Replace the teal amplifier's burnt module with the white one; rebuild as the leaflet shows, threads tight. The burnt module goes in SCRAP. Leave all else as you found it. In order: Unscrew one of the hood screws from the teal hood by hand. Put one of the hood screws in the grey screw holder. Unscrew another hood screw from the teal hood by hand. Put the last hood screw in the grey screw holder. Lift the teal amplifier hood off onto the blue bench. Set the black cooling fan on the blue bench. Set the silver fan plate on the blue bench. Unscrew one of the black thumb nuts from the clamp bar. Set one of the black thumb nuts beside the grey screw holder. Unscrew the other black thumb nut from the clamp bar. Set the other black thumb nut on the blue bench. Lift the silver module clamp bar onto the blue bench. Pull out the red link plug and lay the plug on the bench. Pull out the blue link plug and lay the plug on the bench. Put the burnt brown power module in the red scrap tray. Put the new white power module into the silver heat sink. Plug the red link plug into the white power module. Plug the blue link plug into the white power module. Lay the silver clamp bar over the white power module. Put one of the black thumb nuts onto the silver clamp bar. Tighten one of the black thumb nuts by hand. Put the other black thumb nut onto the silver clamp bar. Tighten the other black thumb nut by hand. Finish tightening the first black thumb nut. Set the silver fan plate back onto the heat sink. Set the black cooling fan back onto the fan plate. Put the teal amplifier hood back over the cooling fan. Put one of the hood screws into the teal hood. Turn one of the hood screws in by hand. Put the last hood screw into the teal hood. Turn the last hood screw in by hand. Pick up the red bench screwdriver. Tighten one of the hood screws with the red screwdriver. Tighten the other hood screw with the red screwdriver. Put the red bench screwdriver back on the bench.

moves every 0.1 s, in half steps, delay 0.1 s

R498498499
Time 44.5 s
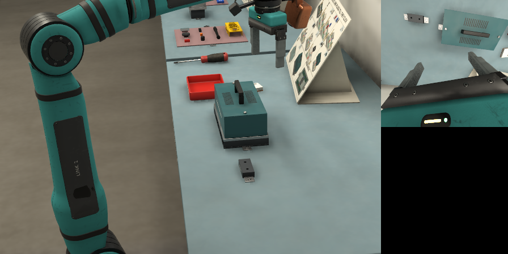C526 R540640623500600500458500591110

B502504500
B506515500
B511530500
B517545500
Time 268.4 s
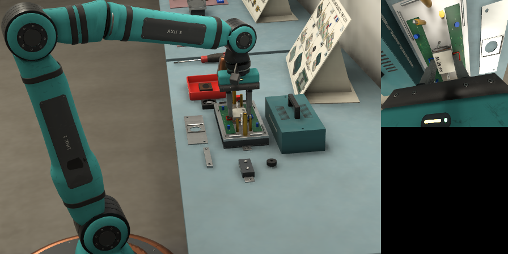C526 R523690648501600500400501495041

R494504499
R498498499500500500500
hold
hold
hold
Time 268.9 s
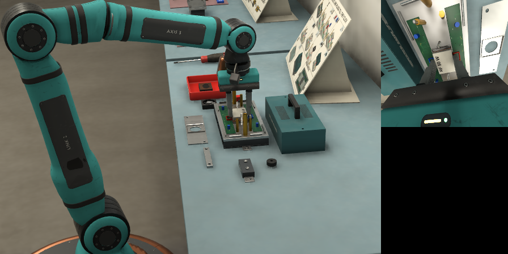C526 R523690648501600501400501495041

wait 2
R496500500499500502500
R496500500499498502500
R496502500
R498502499499498502500
hold
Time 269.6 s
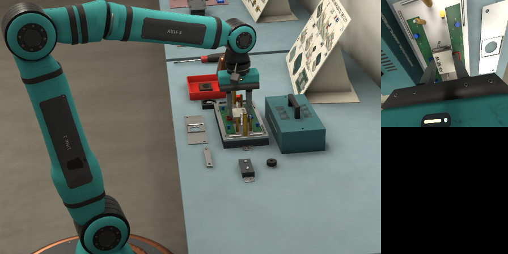C526 R523690648500600500400500494041

R498504499
R496504500
hold
R496504498497502501500
R498504499497504501500
hold
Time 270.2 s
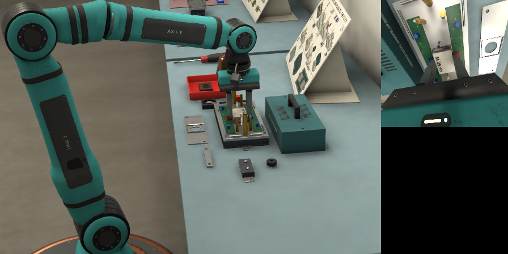C526 R523690648500600501400500493041

hold
R496502498
hold
R494504499
R496504500
R497502501
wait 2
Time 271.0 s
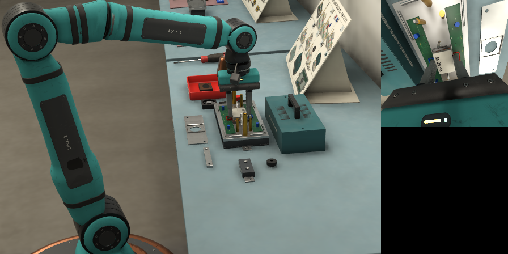C526 R523690648500600500400500494041

R498504499500502500500
hold
R499504497
R498502495
hold
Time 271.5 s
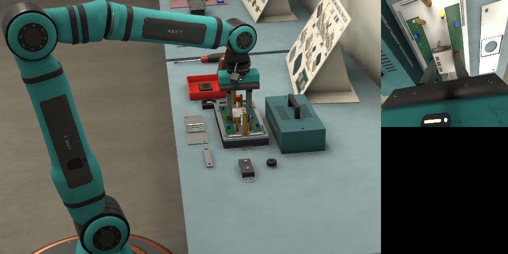C526 R523690648500600500400500495041

R495502496
R493502497
hold
R492504499
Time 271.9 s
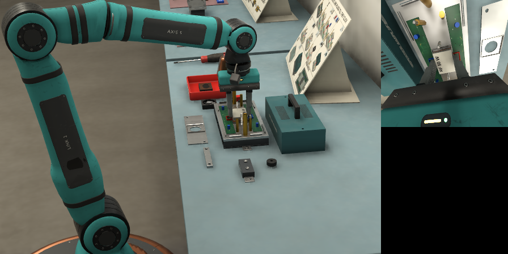C526 R523690648500600501400500495041

R491504500
R493504501
R497504501
R502504501498500504500
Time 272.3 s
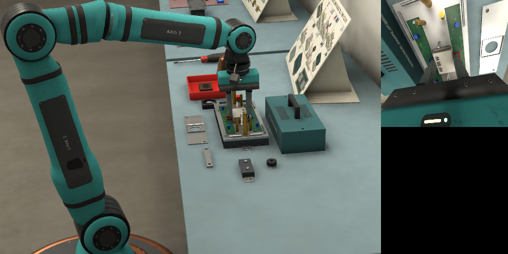C526 R523690648501600501400501495041

R506502501
R508504501497498501500
R507504499498496499500
R505504498
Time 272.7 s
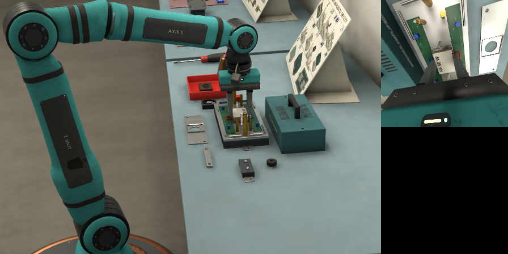C526 R523690648499600501400499494041

R500498500500500500500
hold
hold
hold
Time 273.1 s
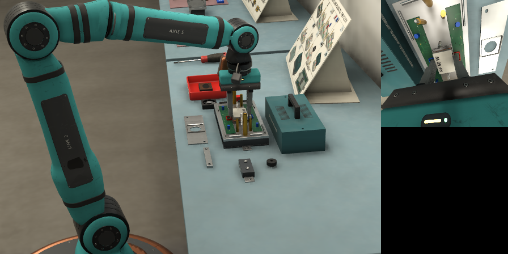C526 R523690648498600500400498494041

hold
R501496498500500496500
R501494498501500494500
R500492496
R497492492500498496500
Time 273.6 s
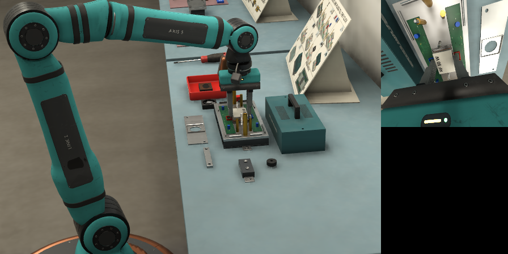C526 R523690648500600500400500495041

hold
hold
R499498497
hold
hold
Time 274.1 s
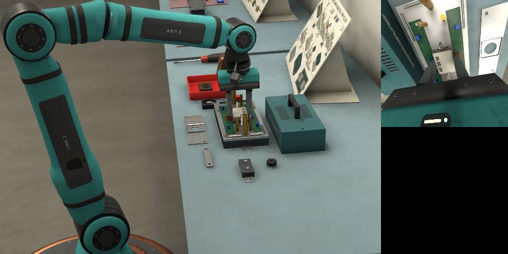C526 R523689647501600500400501494041

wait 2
R497500501
R497504501499498502500
R497508501
R498508499
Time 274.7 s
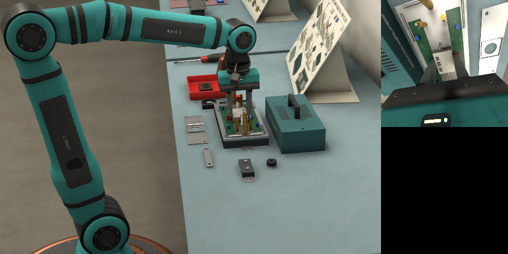C526 R523690647500600500400500493041

hold
R498500499
hold
hold
R498498499500500500516
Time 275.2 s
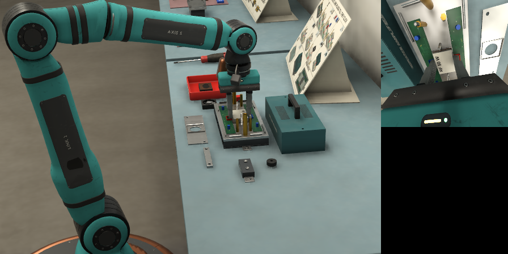C526 R523691647500600500400500493041

hold
hold
hold
R498486499
R498466499
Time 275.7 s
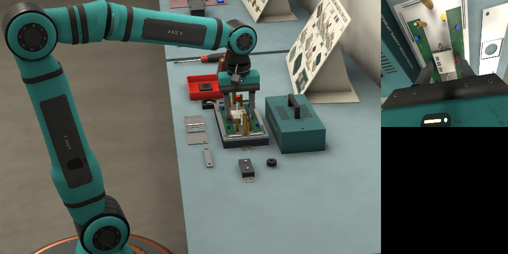C526 R523691647500600499400500493057

R498444504
R499430508
R500432524500500500477
R501444548
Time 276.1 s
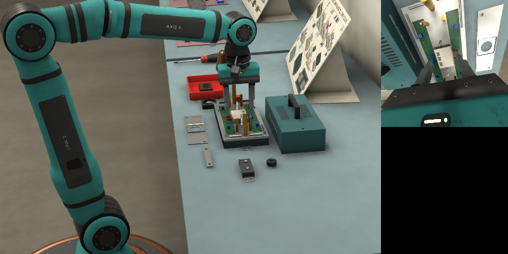C526 R523683648500600500400500493057

R501462577
R501476601
R502484615
R503488622
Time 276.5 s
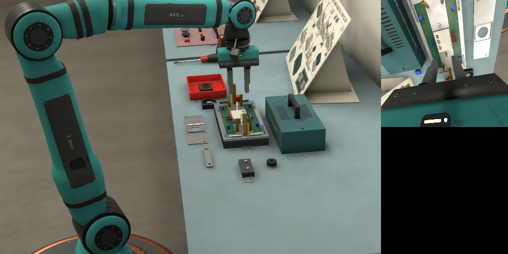C526 R523675659500600499400500493034

R503492622
R503496622503500499500
R502506610
R501522592
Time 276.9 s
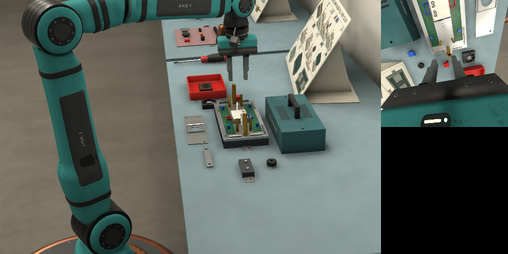C526 R524674680500600499400500493034

R500540564
R501560533
R500566511
R500558500
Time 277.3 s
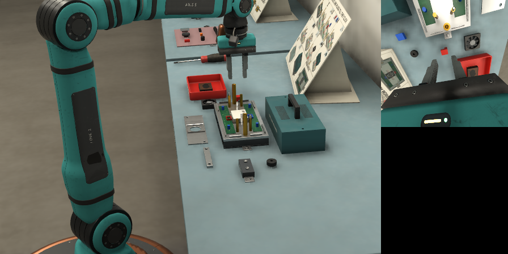C526 R525680693500600499400500493034

R499540497
R499522497
R498510499
R498502499
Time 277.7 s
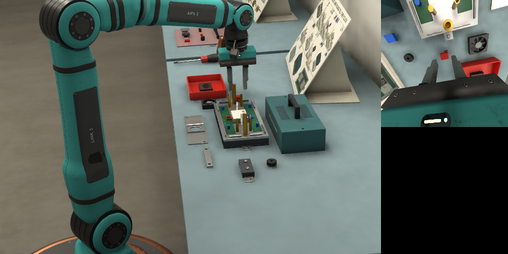C526 R525689693500600500400500493034

hold
hold
hold
R499514497
R499528497
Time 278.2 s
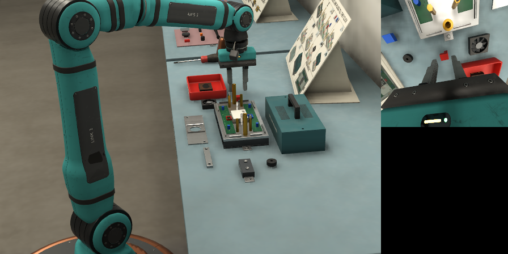C526 R525689693500600500400500493034

R499538497
R501534498
R501524498
hold
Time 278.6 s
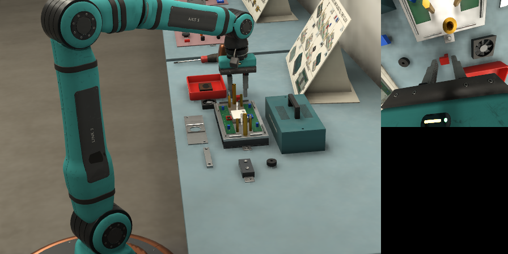C526 R525695693500600500400500493034

R498504499
hold
R498500499500500500466
hold
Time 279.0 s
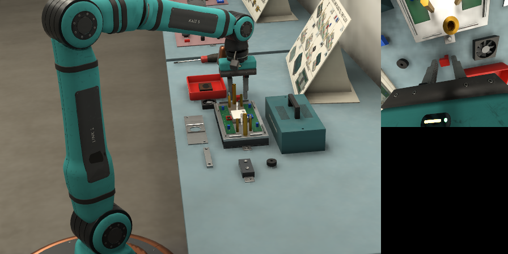C526 R525696693500600500400500493030

hold
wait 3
R498476499
R498452499
R498428499
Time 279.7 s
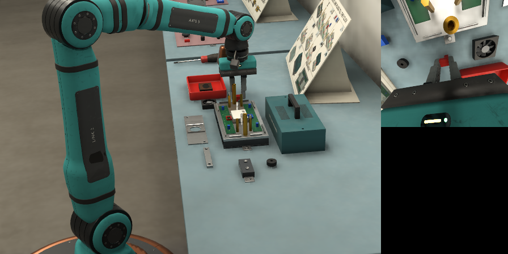C526 R525695693500600500400500493021

R499418497
R499414497
R498412495
R495420482
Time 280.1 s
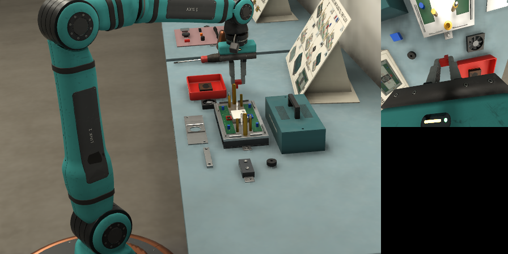C526 R525681693500600500400500493021

R493434462
R487456431
R483476405
R477490385
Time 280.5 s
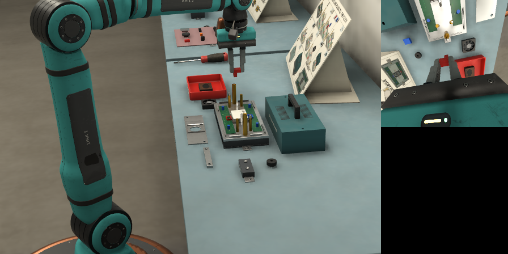C526 R524671685500600500400500493021

R476500376
R476506371
R477510374
R477516383
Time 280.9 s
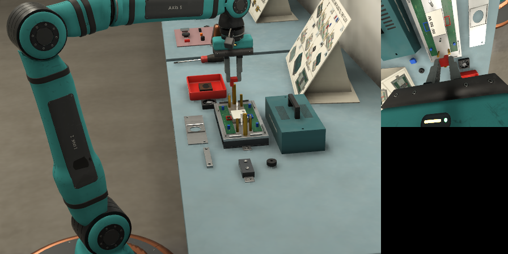C526 R520671665500600501400500493021

R480526402
R487546431
R492562459
R497564483
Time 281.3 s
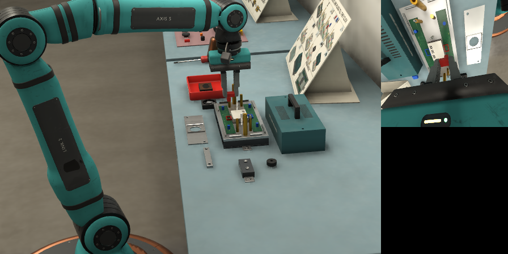C526 R517677649500600501400500493021

R497552492
R497532497
R498518499
hold
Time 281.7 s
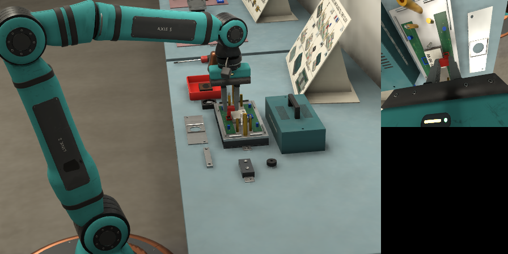C526 R517686647500600500400500493021

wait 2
R498500499
R498502499
R498506499
R498510499
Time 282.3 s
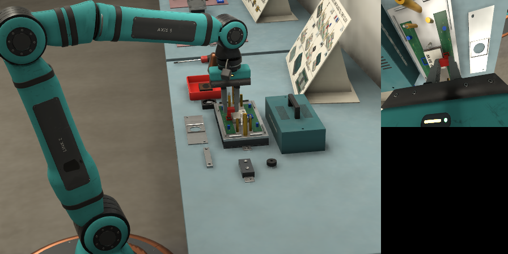C526 R517686647500600500400500493021

R498512499
R498512499
R498512499
R498512499
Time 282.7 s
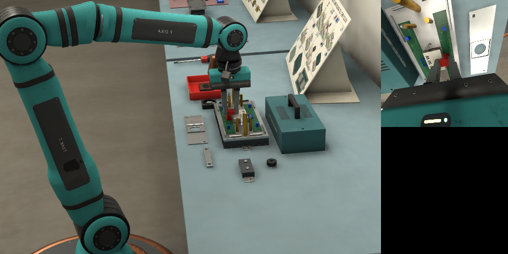C526 R517688647500600500400500493021

R498516499
hold
hold
R497510501
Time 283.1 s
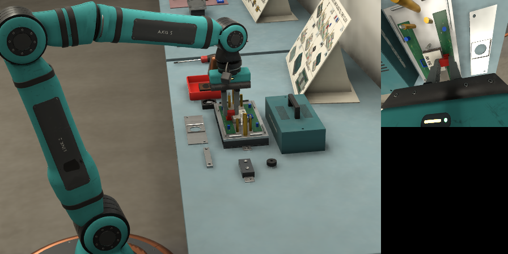C526 R517689647500600500400500493021

R497506501
R497502501
R497496501
R497494501
hold
R497492501
hold
hold
R498498499
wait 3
R498498499500500500513
hold
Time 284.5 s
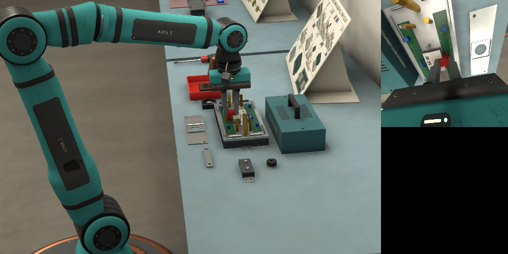C526 R517689647500600500400500493021

hold
hold
R497488501
R497466501
R506448507
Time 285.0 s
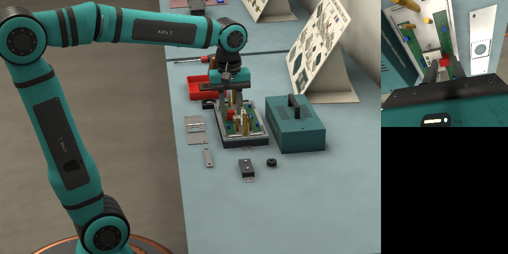C526 R517688647500600500400500493034

R526446520
R550460540
R575480557
R588494567
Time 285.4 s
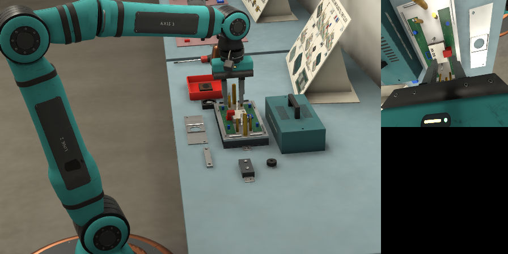C526 R520680650501600500400501493034

R597502573
R598508576
R600510577
R595516572
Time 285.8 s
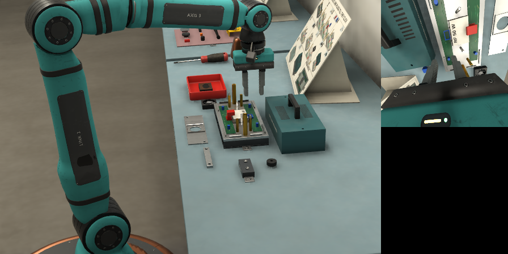C526 R537680662500600500400500493034

R585522564
R565530551
R541534531
R520532515
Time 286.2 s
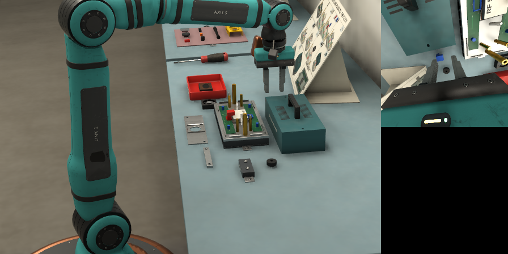C526 R552684674500600500400500493034

R505522504
R499512502
hold
R500500500
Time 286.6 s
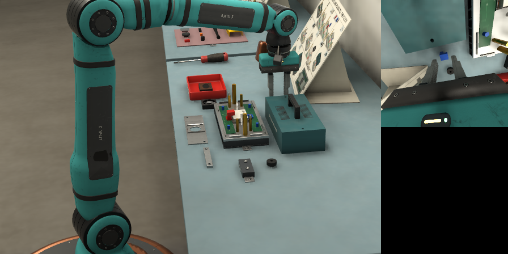C526 R555689676500600500400500493034

hold
hold
hold
R498514499
R498530499
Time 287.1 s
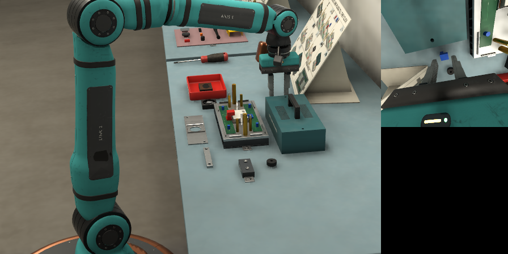C526 R555689676500600500400500493034

R498538499
R498534499
R498520499
R498512499
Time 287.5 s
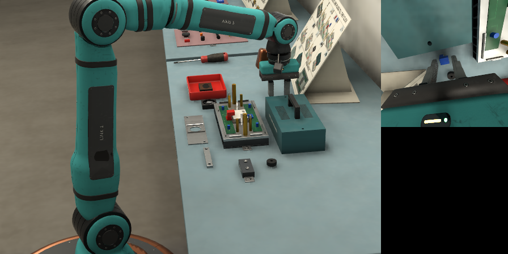C526 R555695676500600500400500493034

R498504499
hold
hold
R498498499500500500466
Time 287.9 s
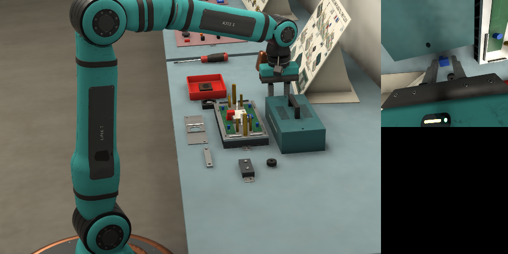C526 R555697676500600500400500493034

hold
hold
hold
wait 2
R499474497
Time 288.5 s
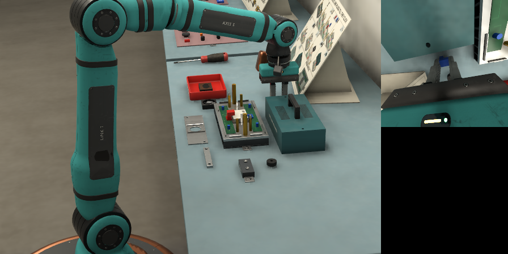C526 R555697676500600500400500493021

R499448497
R498422499
R495414496
R483422484
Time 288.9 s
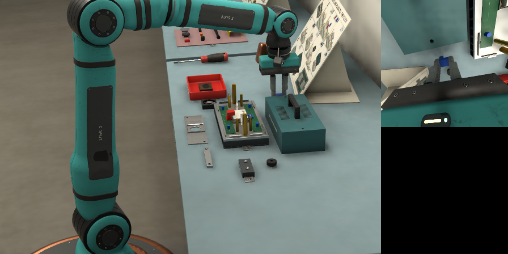C526 R555688676500600500400500493021

R466436463
R441458437
R423478416
R412494402
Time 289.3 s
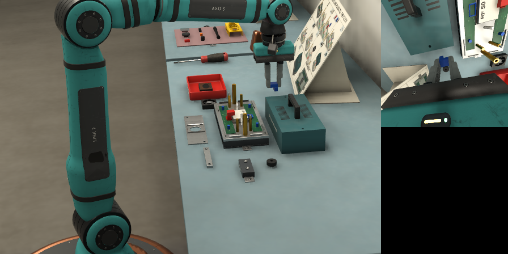C526 R549678669500600500400500493021

R408504401
R416516408
R429526423
R453536449
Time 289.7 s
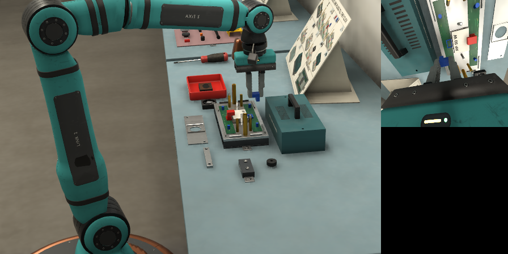C526 R534679653501600500400501493021

R475538473
R491532491
R496520498
hold
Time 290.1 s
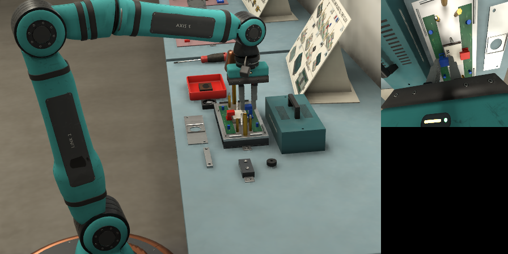C526 R529686648500600500400500493021

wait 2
R498498499
R498502499
R498506499
R498510499
